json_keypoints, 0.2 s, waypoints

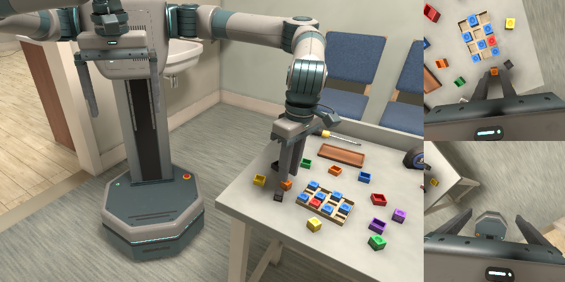R 602 29 228, 0 0 -100, 0 -100 0, 128. L 689 416 50, 0 0 -100, 48 -88 0, 30. Camera 1201 121 498, -83 15 -53, 18 98 0
{"right": {"points": [602.4, 28.9, 347.8, 602.1, 102.7, 227.6, 602.0, -45.3, 227.9]}, "left": {"points": [689.5, 415.9, 170.1, 701.4, 393.9, 50.1, 677.4, 437.9, 50.1]}}

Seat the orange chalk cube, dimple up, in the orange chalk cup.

{"right": {"points": [602.3, 28.7, 347.8, 602.2, 102.5, 227.7, 602.0, -45.5, 227.9]}, "left": {"points": [690.4, 415.8, 157.6, 702.3, 393.8, 37.6, 678.2, 437.8, 37.7]}}
